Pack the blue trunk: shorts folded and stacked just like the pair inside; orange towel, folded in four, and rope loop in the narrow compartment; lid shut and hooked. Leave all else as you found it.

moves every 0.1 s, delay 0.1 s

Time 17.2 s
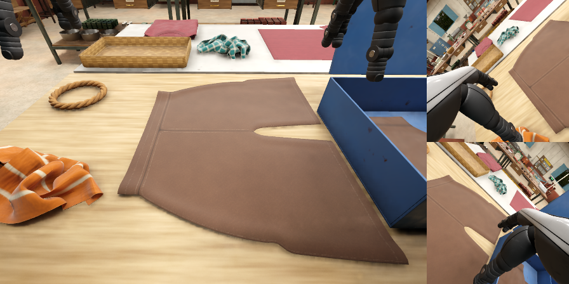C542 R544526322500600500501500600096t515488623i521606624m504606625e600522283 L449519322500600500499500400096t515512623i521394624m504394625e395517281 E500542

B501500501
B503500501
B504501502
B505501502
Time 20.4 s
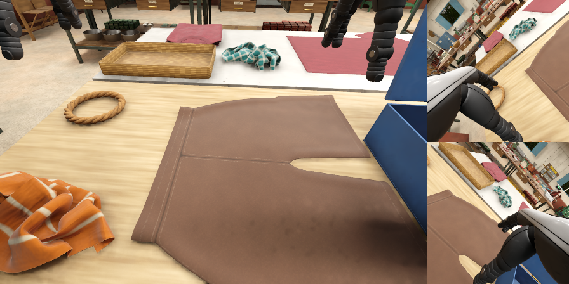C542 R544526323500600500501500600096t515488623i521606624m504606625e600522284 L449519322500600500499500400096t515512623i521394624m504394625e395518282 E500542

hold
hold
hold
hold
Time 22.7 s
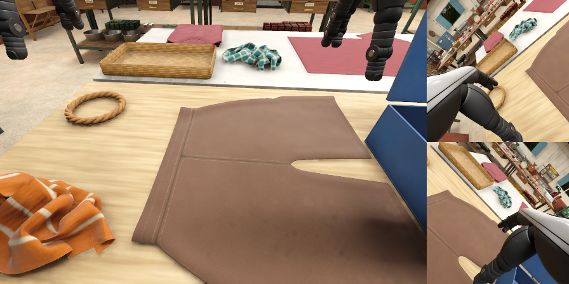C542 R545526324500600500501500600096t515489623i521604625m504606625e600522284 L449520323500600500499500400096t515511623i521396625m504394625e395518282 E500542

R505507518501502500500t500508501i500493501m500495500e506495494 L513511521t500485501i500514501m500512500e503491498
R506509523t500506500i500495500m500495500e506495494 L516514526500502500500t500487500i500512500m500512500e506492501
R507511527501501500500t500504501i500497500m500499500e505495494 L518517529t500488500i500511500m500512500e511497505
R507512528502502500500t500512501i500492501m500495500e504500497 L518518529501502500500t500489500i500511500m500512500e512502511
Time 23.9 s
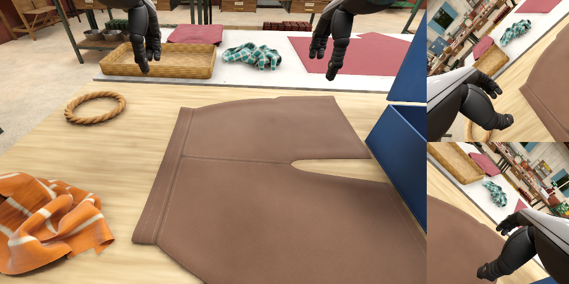C542 R554542355501600503507497600080t515500624i521594625m504595625e601525284 L469541355500600500493500400047t515484624i521422625m504422625e411521292 E500542

R509518526 L513521521
R509519526501501500500 L513521521501501500500
R509520526 L513522520501501500500
R509521526 L513523519
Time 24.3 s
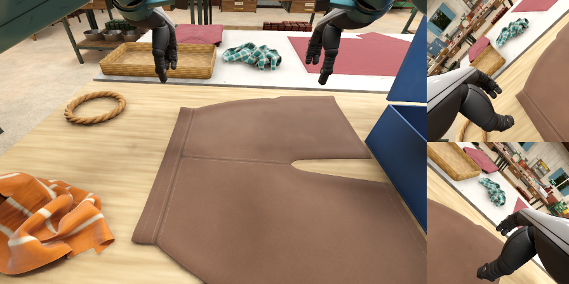C542 R557550366501600504509495599080t515499624i521594625m504595625e599529287 L475550364500600500491500400050t515486624i521420625m504421625e418525296 E500542

R509522526501500500500 L512522519
R510523526502501500500 L511523518500501500500
R510524526 L511524517
R510525525 L510525517501501500500
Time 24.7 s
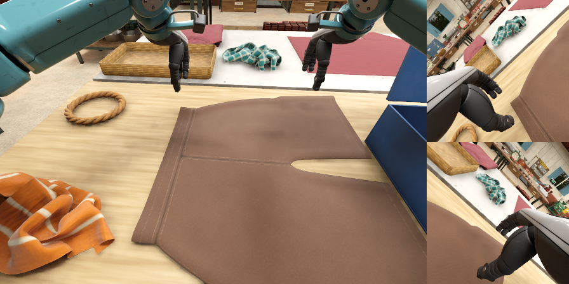C542 R561559377501600506510494599080t515499624i521594625m504595625e595534290 L480560372500600499489499401050t515486624i521420625m504421625e425529298 E500542

R510526525 L510525516
R510525522 L509523513501501500500
R508521519 L508520511500501500500
R506516515501501500500 L506515508
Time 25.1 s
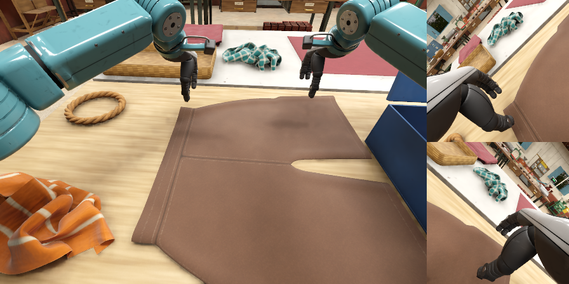C542 R566570387501600506510494599080t515499624i521594625m504595625e589538293 L484570378500600500488500401050t515486624i521420625m504421625e432535300 E500542

R505511510 L503510505
R503506505 L501505503
hold
hold
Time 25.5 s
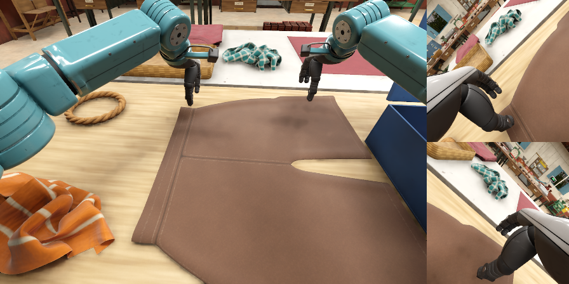C542 R568574391501600506511494599080t515499624i521594625m504595625e585540295 L485573380500600500488500401050t515486624i521420625m504421625e436537300 E500542

hold
R500501501t500502500i500498500m500499500 L499502500
R500503503t500508501i500494501m500498500 L499504501
R501506505499500500500t500503500i500498500m500499500 L497506502
R502508506t499500500m500498500 L497507503499500500500
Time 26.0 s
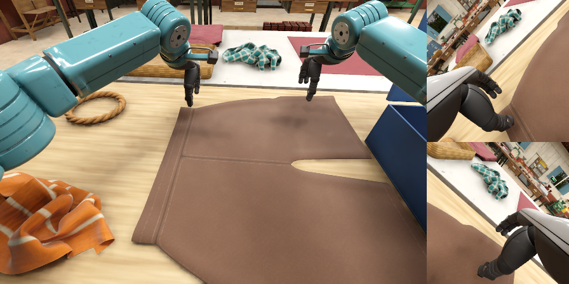C542 R567574392501600506511494599073t515504625i521590626m504594625e584540295 L485574380500600500488500401050t515486624i521420625m504421625e436537300 E500542

R502509506498500500500t500498500 L496509504
R502511506 L497511503499501500500
R501511506498500500500t500499500 L497512503498500500500
R501512504498500500500 L498512502
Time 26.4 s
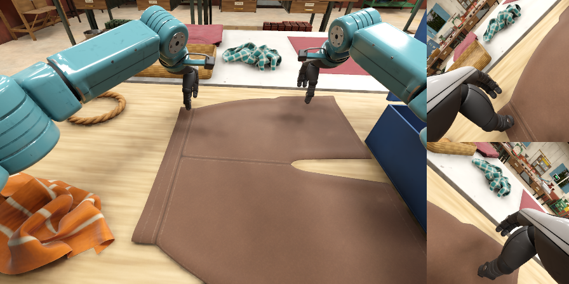C542 R569579394501600504511496599075t515502625i521591625m504592625e579540297 L484578381500600498487498401050t515486624i521420625m504421625e436539301 E500542

R501511502 L499512501499500500500
R501512501499500500500 L499512501
R501511501 L500511501
R500509501 L500510500
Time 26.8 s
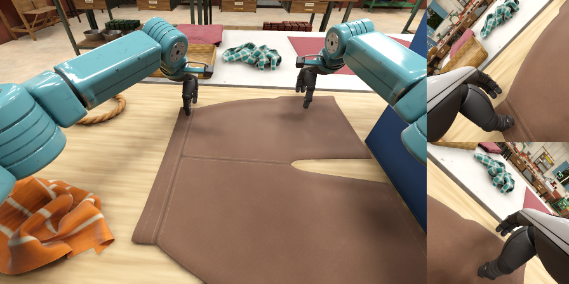C542 R569584395500600501511499599075t515502625i521591625m504592625e574541298 L483583382500600497487497401050t515486624i521420625m504421625e437542301 E500542

R500507500 L500507500
R499505500 L500505500
R500503500 L500503500
R500501500
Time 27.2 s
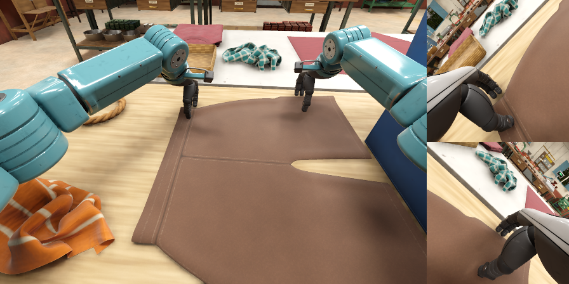C542 R569586395500600501511499599075t515502625i521591625m504592625e573543298 L483586382500600497487497401050t515486624i521420625m504421625e437543301 E500542

hold
hold
R500502499t500504500i500494500m500495500 L500501499t500495500i500505500m500505500
R500502498499500500500 L500502497
R500503497t500504500i500494500m500495500 L500502496t500495500i500505500m500505500
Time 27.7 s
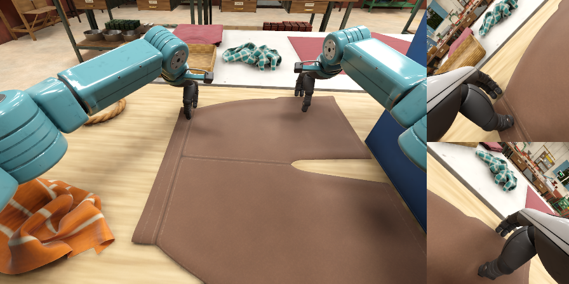C542 R569586395500600501511499599071t515503625i521588625m504590625e574543298 L483586382500600497488497401046t515484624i521423625m504423625e437544301 E500542

R500503498499500500500t500504500i500494500m500495500 L499502497t500496500i500505500m500505500
R500503497498500500500t501504500i500494500m500495500 L499502497t500496500m500505500e495497500
R500503497t500504500i500495500m500495500 L499502497i500504500m500505500
R500502497499500500500t500504500i500495500m500495500 L499502497t500497500i500504500m500505500
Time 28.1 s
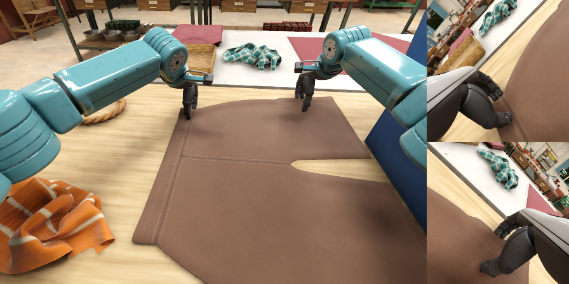C542 R568587393500600499511501599059t515508624i521581625m504584625e574543298 L483587380500600497487497401035t515479624i521428625m504429625e435544301 E500542

R501502497498500500500t500504500i500495500m500495500 L500502497t500497500i500504500m500505500
R500503497t500504500i500495500m500495500 L500502497t500497500i500505500m500505500
R500503497t500504500i500495500m500495500 L499502497i500505500m500505500
R500503496t500504500i500495500m500495500 L499502496t500497501i500505500m500505500
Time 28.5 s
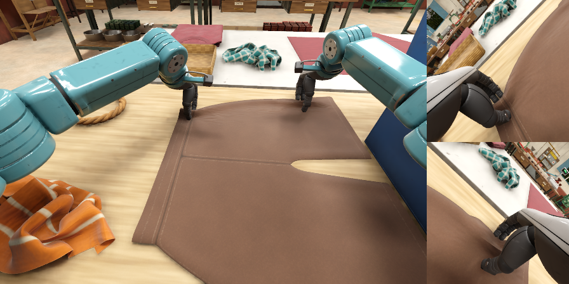C542 R568587392500600498511502599050t515513624i521576625m504579625e576543298 L483587379500600497487497401025t515474624i521433625m504435626e433543301 E500542

R500503496t500504500i500495500m500495500 L499502496i500505500m500506500
R500503496t500504500i500495500m500495500 L499502497t500497501i500505500m500506500
R500503496t500504500i500495500m500495500 L500502497t500496500i500505500m500506500
R500503496t500504500i500495500m500495500 L500502497t500496500i500506500m500506500
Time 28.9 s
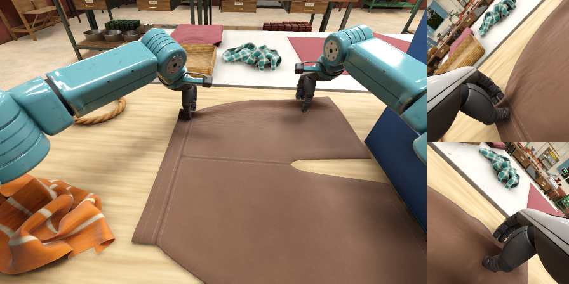C542 R568587391500600498511502599040t515517624i521572625m504573625e579544297 L483587378500600497487497401015t515470624i521438626m504442626e431543300 E500542

R501503496t500504500i500495500m500495500 L499502497t500496500i500506500m500506500
R500503496t500504500i500495500m500495500 L499502498t500496500i500507499m500506499
R500503496t499504500i500495500m500495500 Lt500496500i500507499m500507499
R501503497t499504500i500495500m500495500 Lt500495500i500507499m500507499
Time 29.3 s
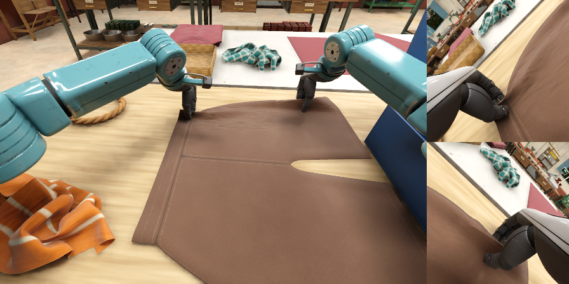C542 R568587389500600497511503599029t516522624i521566626m504567625e582545296 L483586377500600497487497401006t515466625i521444626m504447626e430543300 E500542

R501503497t499504500i500494500m500495500 Lt500498500i500507500
R500503496500500500500t499504500i500494500m500495500e509499497 Lt500499499i500507498m500502498
R500503496t499504500i500494500m500495500 Lt499495499i499504499m500504498
R501503496t500504500i500494500m500495500 Lt501479493i498512495m501509495
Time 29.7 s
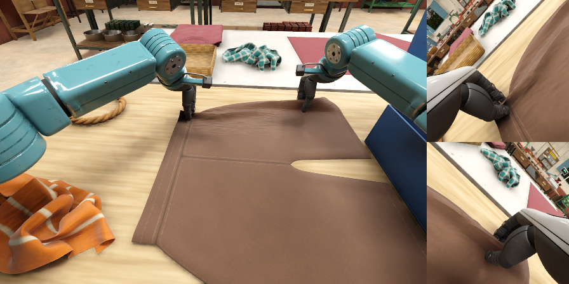C542 R568586388500600498511502599018t516528624i521560626m504561626e584545295 L483586377500600497487497401003t516468625i522449626m504449626e430543300 E500542

R501503497t499504500i500494500m500494500 Lt503464485i497520490m501514493
R501503498t499504500i500493499m500494499 Lt505455475i497527483m501517490
Rt499505500i500493499m500494499 Lt505456476i497527484
Rt499506500i500493499m500494500
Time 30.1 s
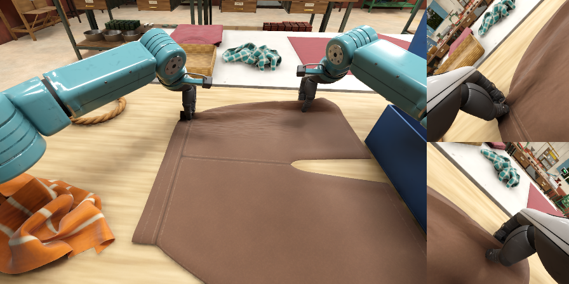C542 R568586387500600498511502599009t516531625i521554626m504556626e586545295 L483586377500600497487497401000t516464625i522450625m505451626e430543300 E500542

Rt499501500i500497500m500494500
Ri500498499m500493499
Rt500511497i499491497m500496497
Rt502528490i498482492m500492495
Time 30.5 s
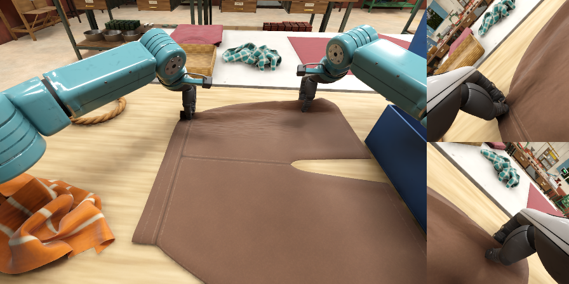C542 R568586387500600498511502599006t516530625i522552626m504550626e586545295 L483586377500600497487497401000t517464625i521449626m505451626e430543300 E500542

Rt504540481i496473486m501489492
Rt505543477i497471483m501488492
Rm502490494
hold
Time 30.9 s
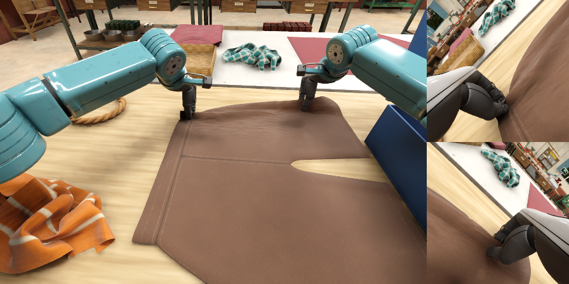C542 R567586387500600498511502599000t516534624i521550626m504547623e586545295 L483586377500600497487497401000t517463625i521449626m505451626e430543300 E500542

Ri496471483m501489494
hold
Rt505542477
hold
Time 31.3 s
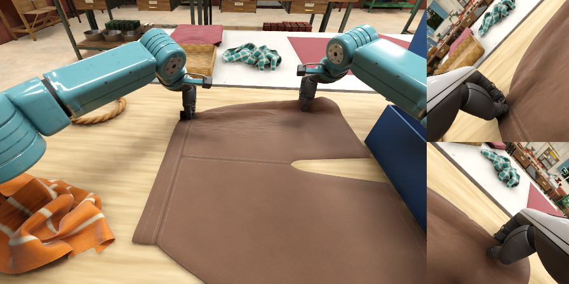C542 R568586387500600498511502599000t517534624i522550626m505547624e586545295 L483586377500600497487497401000t517463625i521449626m505451626e430543300 E500542

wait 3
R501502500 L500501500
R500498499 L499498499500500500500
R500491498 L499493498501500500500
R499484497501500500500 L499489497
R498479495502500500500 L499486496502500500500
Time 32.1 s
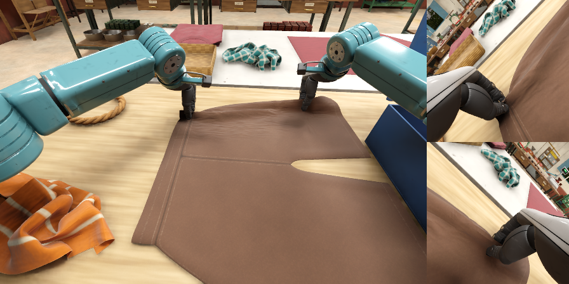C542 R567584386500600497511503599000t517535624i522550626m505547624e587544294 L482585376500600497487497401000t517463625i521449626m505451626e429543300 E500542

R498478494502500500500 L499485495
R498478493 L499485494502500500500
R498478492501500500500 L500485494
R498478491 L499486493501500499500
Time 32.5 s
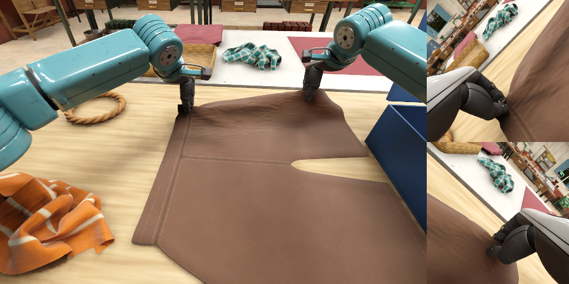C542 R567576384500600500511500599000t517535624i522550626m505547624e590541293 L482579374500600500487500401000t517463625i521449626m505451626e426540300 E500542

R498479490501500500500 L499486492501500499500
R497479488502500500500 L499487492502500500500
R498479487 L499487492
R498480486501500500500 L499488491501500500500
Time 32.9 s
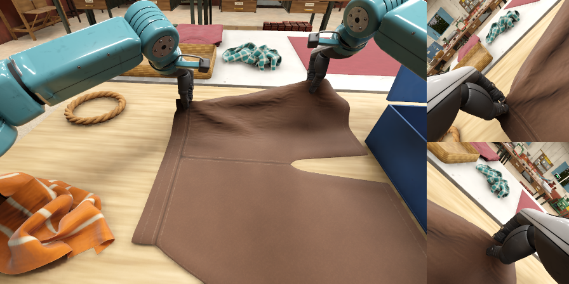C542 R566566379500600502511498599000t517535624i522550626m505547624e594538291 L482573371500600502487502401000t517463625i521449626m505451626e423538299 E500542

R497481486501500500500e509490494 L499488491
R497481485501500500500 L499489490501500500500
R498483484501500499500 L499489490502500500500
R497484484502500499500 L499490490e491493497
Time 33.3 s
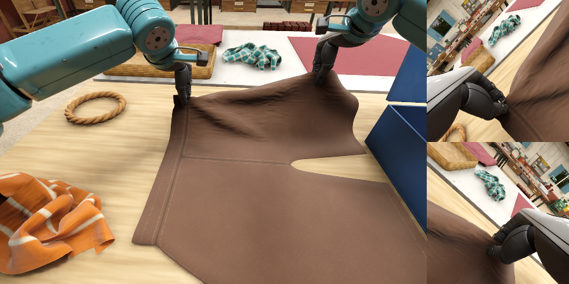C542 R565558374500600504511496599000t517535624i522550626m505547624e598534288 L481568367500600504487504401000t517463625i521449626m505451626e420536298 E500542

R497486484502500500500 L499491489501500500500
R497487483502500500500 L499491488501500500500
R497486481502500500500 L499492488501500499500
R497487480502500500500 L498492487501500499500
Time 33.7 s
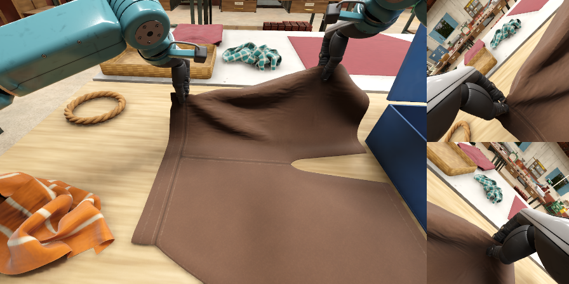C542 R563552367501600507511493599000t517535624i522550626m505547624e602533285 L481564362501600506487506401000t517463625i521449626m505451626e416534297 E500542

R497488480502500500500 L498492487501500500500
R497490479502500500500 L499492486501500500500
R497490478502500500500e511495490 L498493486501500500500
R497491479502500500500e510493490 L498495486501500500500
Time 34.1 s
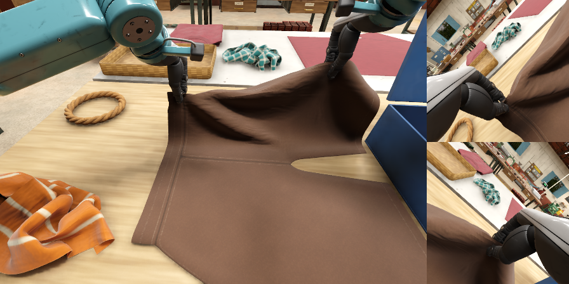C542 R562547358501599511511489599000t517535624i522550626m505547624e606532282 L480561357501600508487508401000t517463625i521449626m505451626e413533296 E500542

R497493481e508496492 L498496488501500500500
R498496486501500500500 L498497491501500500500
R498497491 L499498494
R500498495
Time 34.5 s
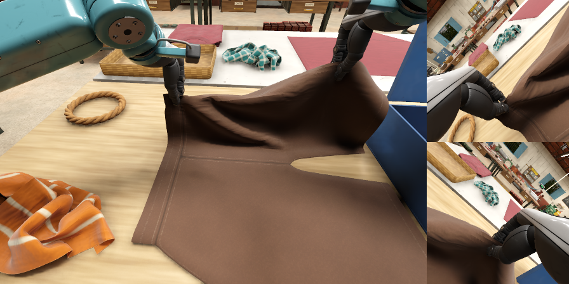C542 R561544350501599514511486598000t517535624i522550626m505547624e610530278 L479559352501599510487510401000t517463625i521449626m505451626e410532295 E500542

L500499499
R500500500
L500500500
hold
hold
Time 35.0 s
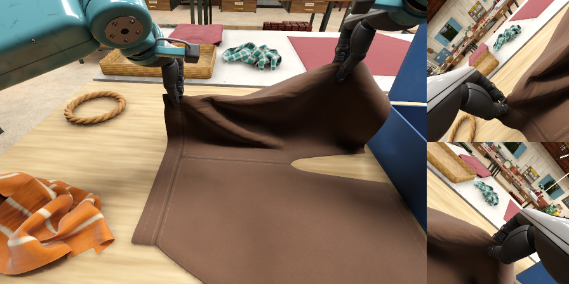C542 R561543349501599514511486598000t517535624i522550626m505547624e610530278 L479558351501599510487510401000t517463625i521449626m505451626e410532294 E500542

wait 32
B493501500
B479503500
B464505500
L500497497501500500500 B453506500
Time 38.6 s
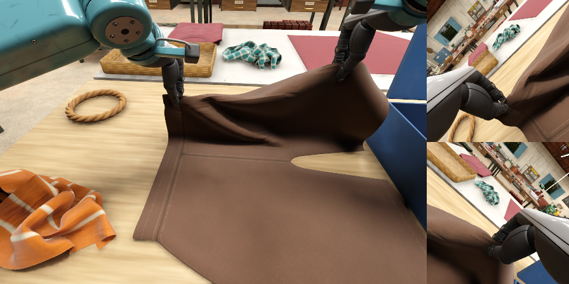C542 R561544349501599513511487599000t517535624i522550626m505547624e610530277 L479559351501600510487510401000t517463625i521449626m505451626e410532293 E500542

B450507500
B454506500
B465505500
B480503500
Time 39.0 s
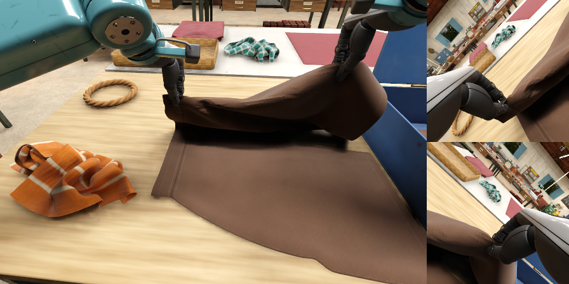C542 R561543349501599514511486598000t517535624i522550626m505547624e610530278 L480558351501599511487511401000t517463625i521449626m505451626e410532295 E500542

hold
hold
hold
hold
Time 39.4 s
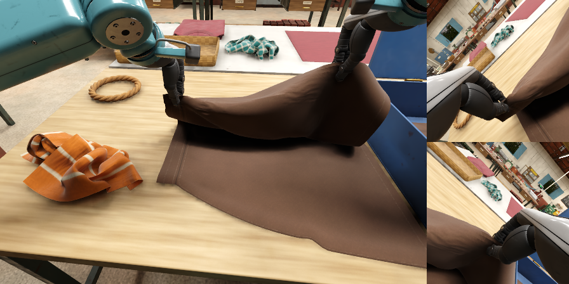C542 R561544349501599514511486598000t517535624i522550626m505547624e610530278 L480558351501599510487510401000t517463625i521449626m505451626e410532294 E500542

hold
hold
hold
hold
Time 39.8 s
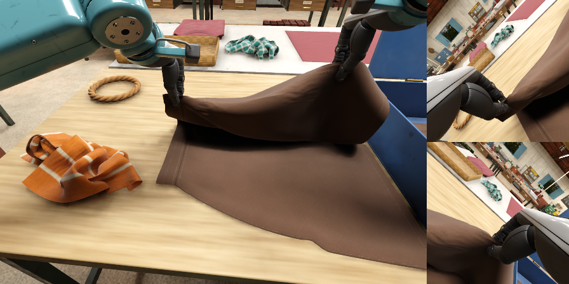C542 R561543349501599514511486598000t517535624i522550626m505547624e610530278 L479558351501599510487510401000t517463625i521449626m505451626e410532294 E500542

R500500500 L500500500
R500501500 L500501500
Re500497498 Le500497498
Re501494496 Le500495496
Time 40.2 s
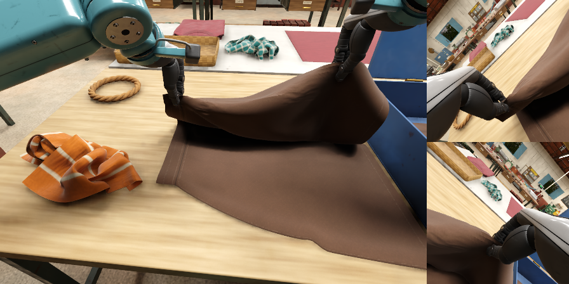C542 R561544349501599514511486598000t517535624i522550626m505547624e610530278 L480558351501599510487510401000t517463625i521449626m505451626e410532294 E500542

R500500500e501492494 L500500500e500493495
Re501492494 Le500492494
Re500490493 Le500491493
Re500488493 Le501490493
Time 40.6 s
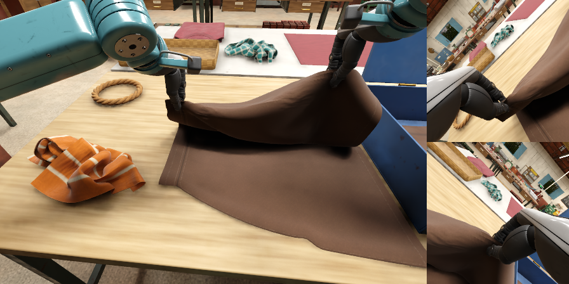C542 R561549352501599514511486598000t517535624i522550626m505547624e610532279 L480564354501599510487510401000t517463625i521449626m505451626e410534295 E500542

Re500488492 Le501489493
Re500488492 Le501489492
Re500486492 Le502488492
Re499486492 Le502488492
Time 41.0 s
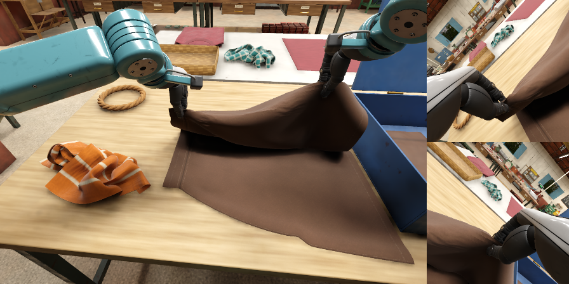C542 R561558357501599514511486598000t517535624i522550626m505547624e610536280 L480573359501599510487510401000t517463625i521449626m505451626e410538297 E500542

Re499486493 Le502487492
R500500500e499487493 L500500500e502488493
Re499488494 Le502489493
Re499489495 Le502490494
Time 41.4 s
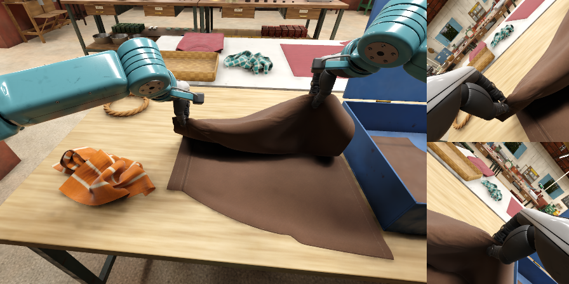C542 R561568362501599514511486598000t517535624i522550626m505547624e610540282 L480582364501599510487510401000t517463625i521449626m505451626e412543299 E500542

Re499490496 L499499500e502491495
R500499499e499493497 Le501494496
Re500495497 L500498500
hold
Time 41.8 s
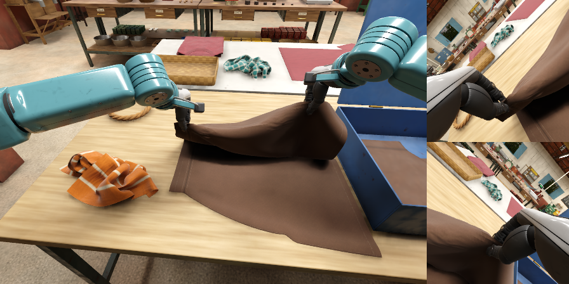C542 R561574365501599513511486598000t517535624i522550626m505547624e610542283 L480589367501599510487510401000t517463625i521449626m505451626e412545300 E500542

hold
hold
hold
hold
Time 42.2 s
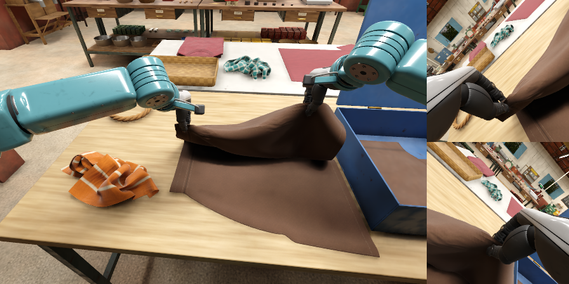C542 R561575365501599513511486598000t517535624i522550626m505547624e610542284 L480590367501599510487510401000t517463625i521449626m505451626e413546300 E500542

hold
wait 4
L500500500
hold
R500500498 L500501499
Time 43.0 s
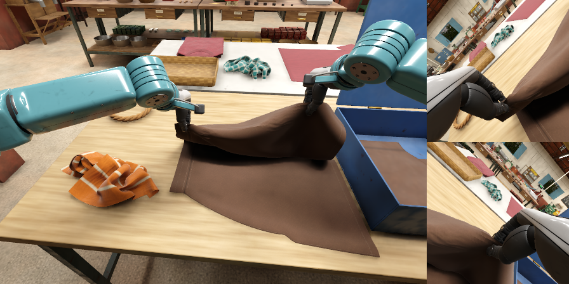C542 R561575365501599514511486598000t517535624i522550626m505547624e610542284 L480589367501599510487510401000t517463625i521449626m505451626e413546300 E500542

R500501494 L500501497
R500503489 L499502494501500500500
R499504484 L499503492502500500500
R499505480 L499505490502500500500
